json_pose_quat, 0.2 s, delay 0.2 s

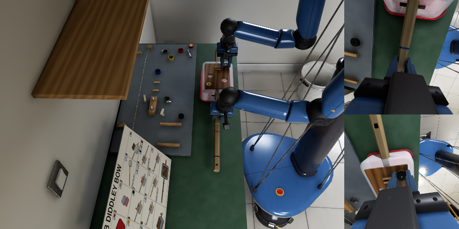R 329 -308 90, 0 0 -100, -98 18 0, 24. L 443 -30 53, 9 -29 -95, -95 25 -17, 23. Base. Camera 687 723 1142, -4 -60 -80, -98 16 -8
{"right": {"position": [0.329, -0.308, 0.090], "rotation": [0.000, -0.639, 0.769, 0.001], "gripper": 0.024}, "left": {"position": [0.443, -0.030, 0.053], "rotation": [0.052, 0.594, -0.789, 0.147], "gripper": 0.023}, "base": [0.000, 0.000, 0.000]}

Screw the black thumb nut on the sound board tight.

{"right": {"position": [0.328, -0.308, 0.091], "rotation": [0.000, -0.618, 0.786, 0.001], "gripper": 0.000}, "left": {"position": [0.444, -0.030, 0.053], "rotation": [0.052, 0.593, -0.790, 0.148], "gripper": 0.012}}
